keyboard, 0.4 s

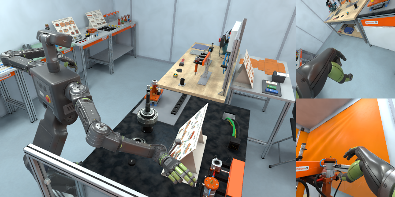R 189 703 511, 66 26 -71, -20 -84 -50, 55, tips 15 12 124, 24 82 125, 6 83 125, -10 40 66, -22 39 60. L -612 766 1593, 0 100 0, -79 0 -61, 34, tips 15 -13 124, 15 -80 125, 6 -43 74, -10 -40 66, -21 -39 60. Base. Camera 1834, 2 54 84, 100 -3 0

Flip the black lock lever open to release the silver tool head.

R> d8 r2 s12 l1 L> a1
